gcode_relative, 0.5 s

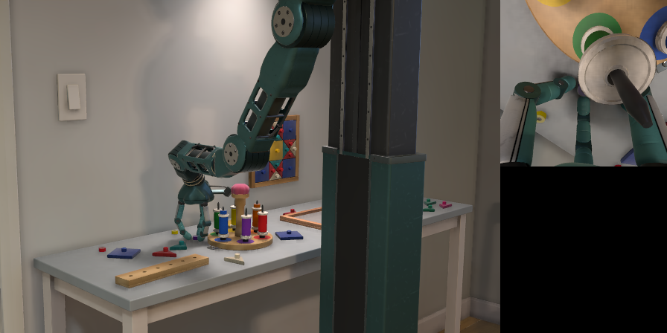R 83 -486 15, 0 -1 -100, 80 60 -1, 25, tips 0 -21 152, 18 11 152, -18 10 153. Base. Camera 916 1154 481, -52 -84 -15, -85 52 1

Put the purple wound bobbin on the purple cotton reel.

G91 G1 X0.4 Y0.0 Z-0.6 A0.0 B0.0 C0.0 S2.1
M100 (thumb) 0.0 2.8 -0.7
M100 (index) -2.8 -1.6 0.1
M100 (middle) 2.0 -0.9 -0.7
